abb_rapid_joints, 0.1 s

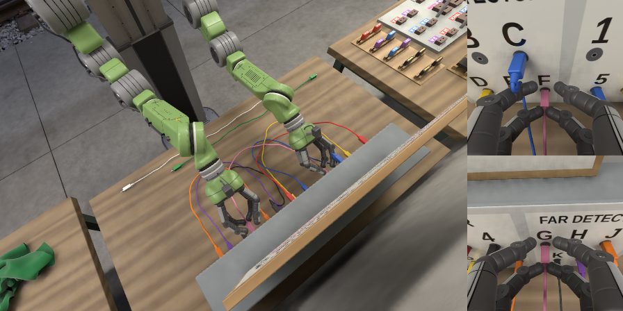R joints -9 14 57 35 154 61 -95, 794 -120 140, 82 -1 -57, -1 -100 0, 20, tips 18 -18 146, 18 18 146, -18 9 143, -18 -9 143. L joints -4 13 40 48 160 48 -98, 794 173 71, 86 3 -50, 0 -100 -7, 20, tips 18 18 147, 18 -18 146, -18 -9 145, -18 8 145. Torso joints 679. Base. Camera 875 -154 710, -40 19 -90, 59 80 -10
T_ROB_R: MoveAbsJ [-8.9,14.3,57.2,34.9,153.8,60.9,-94.7], vmax, fine, tool0;
T_ROB_R: g_MoveTo 19.8;
T_ROB_R: Set_thumb [18.4,-18.2,146.1];
T_ROB_R: Set_index [18.4,17.5,146.4];
T_ROB_R: Set_middle [-18.4,8.7,143.1];
T_ROB_R: Set_ring [-18.4,-9.4,143.1];
T_ROB_L: MoveAbsJ [-3.8,12.9,39.6,48.0,159.6,48.2,-98.5], vmax, fine, tool0;
T_ROB_L: g_MoveTo 19.9;
T_ROB_L: Set_thumb [18.4,18.4,147.0];
T_ROB_L: Set_index [18.4,-17.5,146.5];
T_ROB_L: Set_middle [-18.4,-8.8,145.0];
T_ROB_L: Set_ring [-18.4,8.3,144.9];
Set_torso [678.5];
Set_base [0.0,0.0,0.0];

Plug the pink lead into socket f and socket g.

T_ROB_R: MoveAbsJ [-8.5,20.9,51.8,31.1,154.8,57.5,-93.6], vmax, fine, tool0;
T_ROB_R: g_MoveTo 20.1;
T_ROB_R: Set_thumb [18.4,-18.3,146.1];
T_ROB_R: Set_index [18.4,17.6,146.7];
T_ROB_R: Set_middle [-18.4,-8.2,134.6];
T_ROB_R: Set_ring [-18.4,7.7,134.5];
T_ROB_L: MoveAbsJ [-3.7,19.5,35.5,42.9,160.2,45.3,-97.3], vmax, fine, tool0;
T_ROB_L: g_MoveTo 20.3;
T_ROB_L: Set_index [18.4,-18.7,146.6];
T_ROB_L: Set_middle [-18.4,8.2,136.3];
T_ROB_L: Set_ring [-18.4,-8.7,136.0];
Set_base [-0.4,0.0,0.0];
